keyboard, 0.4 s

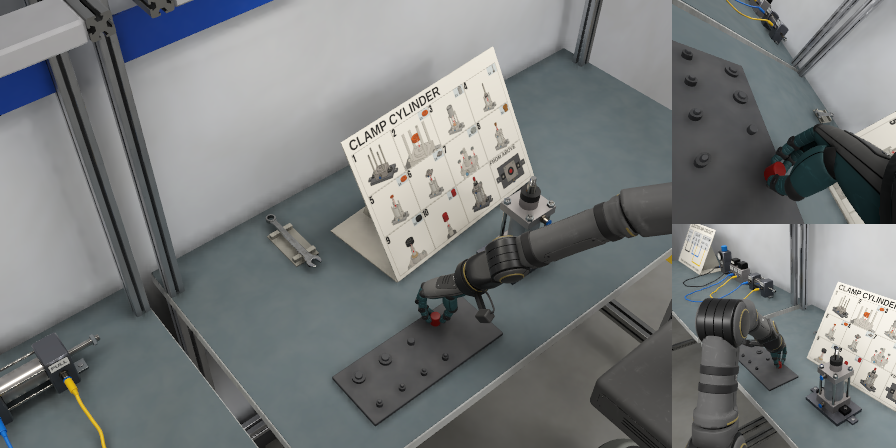R 143 1193 896, 0 100 0, -92 0 39, 10, tips 12 27 104, 21 50 106, 5 50 105. Base. Camera 1220, -2 72 69, 100 3 0

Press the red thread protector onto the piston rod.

> r4 x10 middle 0 -1 0
